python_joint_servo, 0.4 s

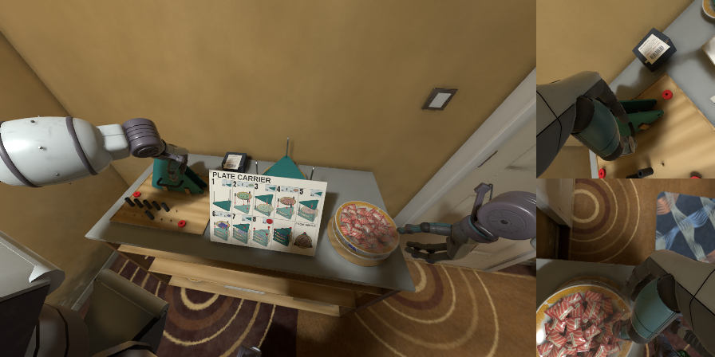R joints 78 73 -84 120 81 -73 152, 534 -293 158, 18 68 -71, -18 -69 -71, 48, tips 21 24 153, 30 92 154, 6 93 155. L joints 103 97 -107 127 48 -68 50, 460 557 205, -16 21 -97, -96 -26 10, 14, tips 21 -33 154, 23 -82 155, 9 -54 93. Torso joints 557. Base. Head 22 46. Camera 119 30 708, 65 26 -72, 37 -93 0
right.servo_j([1.364, 1.272, -1.472, 2.098, 1.406, -1.280, 2.655])
right.gripper.move(0.048)
right.move_thumb(0.021, 0.024, 0.153)
right.move_index(0.030, 0.092, 0.154)
right.move_middle(0.006, 0.093, 0.155)
left.servo_j([1.794, 1.695, -1.875, 2.212, 0.836, -1.179, 0.875])
left.gripper.move(0.014)
left.move_thumb(0.021, -0.033, 0.154)
left.move_index(0.023, -0.082, 0.155)
left.move_middle(0.009, -0.054, 0.093)
torso.move(0.557)
base.move(0.000, 0.000, 0.000)
head.move(0.384, 0.798)

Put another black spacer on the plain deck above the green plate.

right.servo_j([1.399, 1.275, -1.503, 2.102, 1.411, -1.274, 2.658])
right.move_thumb(0.021, 0.024, 0.154)
left.servo_j([1.752, 1.820, -1.987, 2.232, 0.611, -0.919, 0.673])
left.move_thumb(0.021, -0.034, 0.154)
left.move_index(0.022, -0.083, 0.155)
torso.move(0.555)
